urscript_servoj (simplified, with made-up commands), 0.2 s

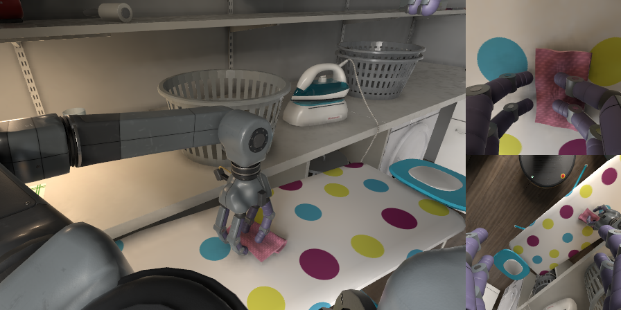R joints 159 28 -107 92 150 -106 -26, 448 -53 465, 0 0 -100, 0 100 0, 151, tips 22 -87 176, 22 87 176, -22 87 176, -22 -87 176. L joints 105 72 -112 113 -89 81 5, 503 258 -19, 1 0 -100, 81 -59 1, 28, tips 22 24 175, 22 -24 176, -22 -24 176, -22 24 175. Torso joints 597. Camera 15 187 464, 86 17 -47, 19 -98 -1
right: servoj([2.7692, 0.4931, -1.8714, 1.6144, 2.6211, -1.8516, -0.4591])
right: rq_move(0)
right: set_thumb([0.022, -0.087, 0.176])
right: set_index([0.022, 0.087, 0.176])
right: set_middle([-0.022, 0.087, 0.176])
right: set_ring([-0.022, -0.087, 0.176])
left: servoj([1.8249, 1.2508, -1.9470, 1.9772, -1.5515, 1.4091, 0.0807])
left: rq_move(207)
left: set_thumb([0.022, 0.024, 0.175])
left: set_index([0.022, -0.024, 0.176])
left: set_middle([-0.022, -0.024, 0.176])
left: set_ring([-0.022, 0.024, 0.175])
set_torso([0.597])

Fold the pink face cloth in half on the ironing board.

right: servoj([2.7681, 0.4911, -1.8713, 1.6111, 2.6209, -1.8527, -0.4599])
left: servoj([1.8209, 1.2481, -1.9509, 1.9740, -1.5531, 1.4087, 0.0807])
left: rq_move(206)
left: set_thumb([0.022, 0.023, 0.176])
left: set_index([0.022, -0.022, 0.176])
left: set_middle([-0.022, -0.022, 0.176])
left: set_ring([-0.022, 0.023, 0.176])
